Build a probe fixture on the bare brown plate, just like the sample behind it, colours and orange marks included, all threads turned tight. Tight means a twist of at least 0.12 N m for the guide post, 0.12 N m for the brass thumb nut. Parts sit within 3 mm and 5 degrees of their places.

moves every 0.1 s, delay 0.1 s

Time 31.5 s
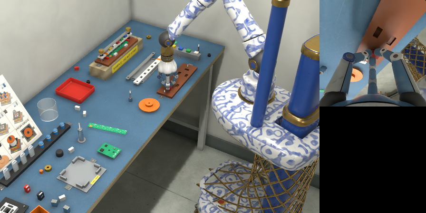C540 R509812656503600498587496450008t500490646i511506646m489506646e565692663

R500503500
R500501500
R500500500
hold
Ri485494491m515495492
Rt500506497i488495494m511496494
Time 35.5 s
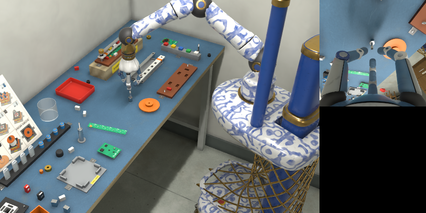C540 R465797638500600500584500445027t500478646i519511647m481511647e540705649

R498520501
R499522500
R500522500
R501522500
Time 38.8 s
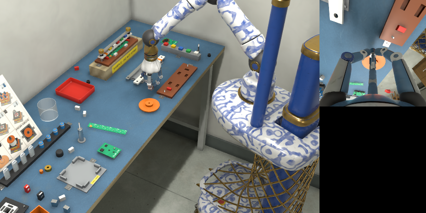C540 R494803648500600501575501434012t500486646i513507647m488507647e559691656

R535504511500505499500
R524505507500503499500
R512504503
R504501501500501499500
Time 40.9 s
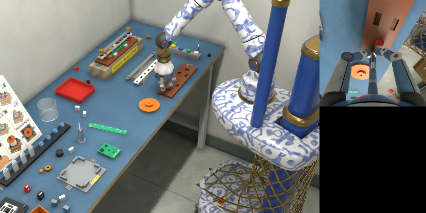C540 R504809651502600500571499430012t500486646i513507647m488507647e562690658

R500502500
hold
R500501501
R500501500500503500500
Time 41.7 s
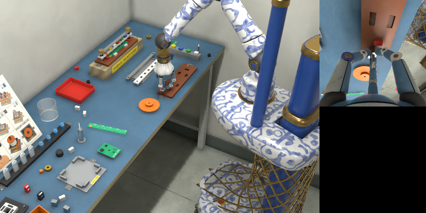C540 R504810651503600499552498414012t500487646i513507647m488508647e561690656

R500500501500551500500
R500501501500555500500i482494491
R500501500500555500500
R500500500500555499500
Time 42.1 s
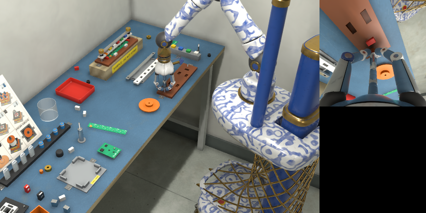C540 R504810651501600497477498403012t500487646i513507647m489508647e559687651

R500500501500555499500
R499501501500556499500
R499501501501555500500
R500501501501555500500i481495490
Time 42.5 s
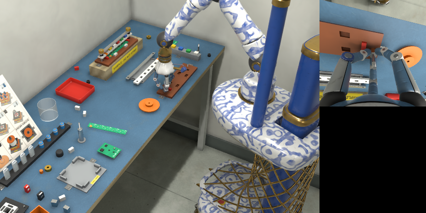C540 R505810652499600497414498450012t500487646i514506647m489508647e557685644

R500501501500556500500
R500501501500555500500
R500501501500555499500
R499501501500556499500
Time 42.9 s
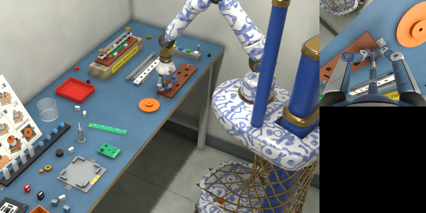C540 R505810651497600498404498528012t500486646i514506647m489508647e555684637

R499501501500556500500
R500501501501555500500t501510495i481496491m514492492
R500501501501555499500
R500501501500556499500
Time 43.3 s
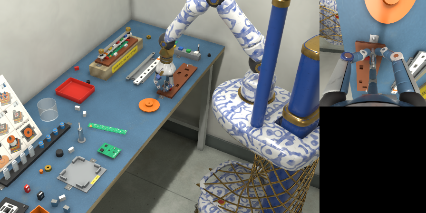C540 R505810651497600500455499589012t500486647i513506647m488507647e552684629

R500501501500556500500
R500501501501556500500
R500501501501555499500
R500501501500555499500
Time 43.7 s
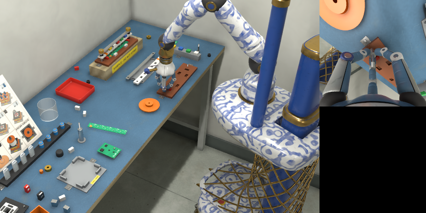C540 R505810651498600502534499594012t500485647i512506647m488506647e549685621

R501501501500554499500
R501501501501543499500
R500501500501531499500t501508497i487496494m512495494
R501501501500518500500t500503499i495499498m504498498
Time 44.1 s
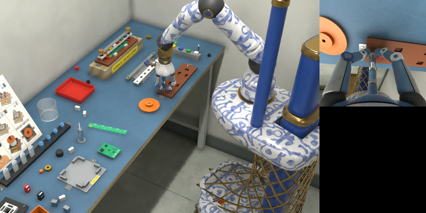C540 R504810651500600503581498559012t500486646i512507647m487506647e547687615

R501500501500509500500t500499500i501500500m499500500
Rt500498500
Ri502501500m499501500
Rt500498500i502502500m499501500
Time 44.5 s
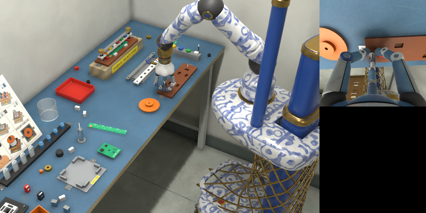C540 R505810651500600502588499548016t500483647i513507647m485506647e546688613

R500500500500500500500t500495500i505504500m495504500
Rt500494499m496504499
R500499500500494500500t500496499
R500499500500483500500t500499500
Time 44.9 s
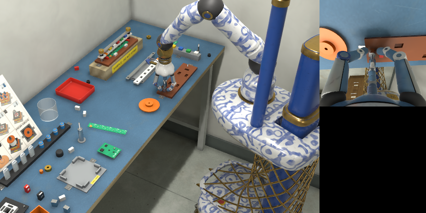C540 R505810651500600503586499550027t500478646i518511647m481510647e546687614

R501500500499469499500t500501500m500501500
R501500500499455499500
R500499500499445499500
R500499500499442499500
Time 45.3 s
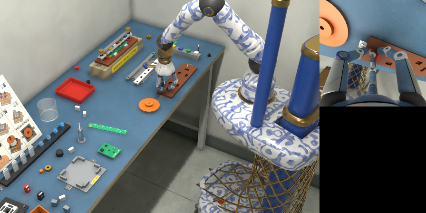C540 R505810651500600502552498585028t500478646i518511647m481511646e548686617

R500499501499441500500
R500499501498442500500
R500499500498442500500
R499499500499443500500
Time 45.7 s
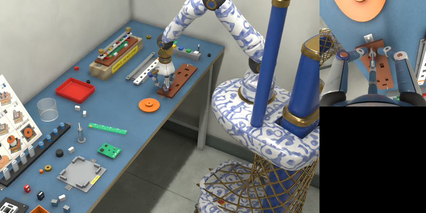C540 R505810651500600501459499591027t500478646i518511647m481511646e551684628

R500499500499442500500
R500499500499443500500e505500515
R500500500499442500500
R500500500499442500500
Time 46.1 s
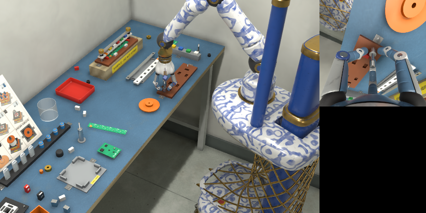C540 R504809651500600500404500530027t500478646i518511647m481511646e554684634

R500500501500442500500
R500500500500442500500
R500500500499442500500
R500499500499443500500
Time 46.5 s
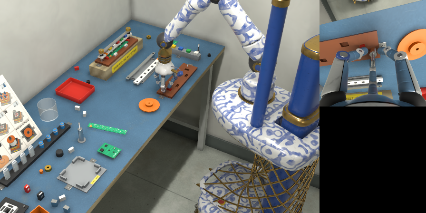C540 R504809651500600500415500447027t500478646i518511647m481511646e556685642

R500499500500442501500
R500500500500442501500
R500500500500442500500
R500500500500443500500
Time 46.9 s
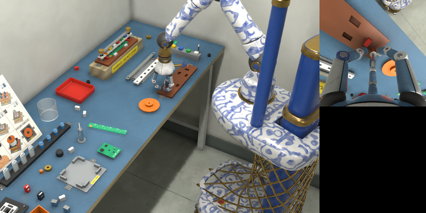C540 R504809652500600500484500401027t500478646i518511647m481511646e559686649

R500500500499448500500t500505500i495497499m504497500
R501501500499458500500
R500502500500473501500i495497500m504497500
Rt500505500i496497500m504498500
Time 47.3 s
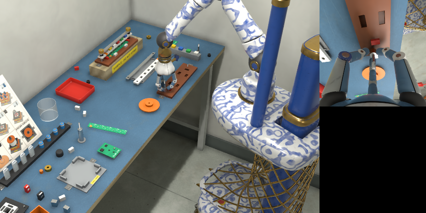C540 R504810652500600500544500410018t500483646i514509647m485509647e561688655

R500500500500500500500i499499500m504498500
R500500500500504500500t500504500i501500500m501500500
R500500500500511500500t500501500i498499499m502499499
R500500500500522500500t500503498i492495496m506496496
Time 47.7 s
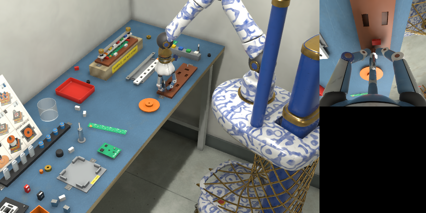C540 R504810651500600500539500408016t500486647i515508647m486508647e561688654

R500500500500535500500t500507496i487493494m511493494
R500500500500547500500t500510495i484492492m514491492
R500500500500556499500t500510495
R500499500500558499500
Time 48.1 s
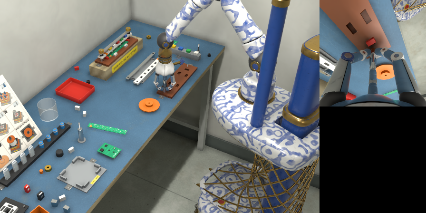C540 R505810651500600500487500401013t500487646i513506647m488508646e560687651

R500499500500558500500i484494492m512491493
R500500500501558500500
R500500501500559500500
R499500501500559499500
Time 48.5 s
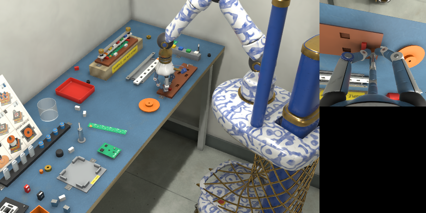C540 R505810651500600500411500455012t500487646i513506647m487507646e556685642

R499500501500558499500
R499500501501559500500
R500500501501559500500
R500500501500558500500
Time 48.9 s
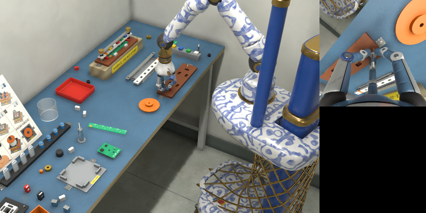C540 R505810651500600500408500538012t500486646i513506647m488507646e554684634

R500500501500558500500i484496492e492501480
R500500501500559499500
R500500501500559499500
R500500502501559499500
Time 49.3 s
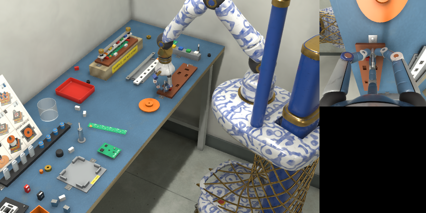C540 R504810651500600499468501595012t500486646i512506646m487506646e550685627

R500500501501559499500
R500500501501558500500
R501500501501559500500
R501500501500559499500
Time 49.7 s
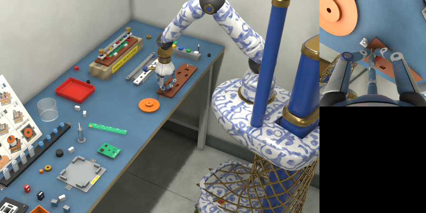C540 R504810651500600500552500586012t500486646i512506646m486506646e548686619

R501500501500558499500
R501500501501558499500
R501500501501559500500t500511494i487495493
R501501501501558500500
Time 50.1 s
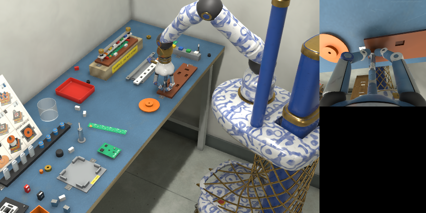C540 R504810651500600500599500516012t500486646i511507646m486506646e545689612

R501500500500552499500
R500500500500540499500
R500500500500527500500t500506497i493497496m508496496
R500499500500514500500t500501500i499500500m501499500
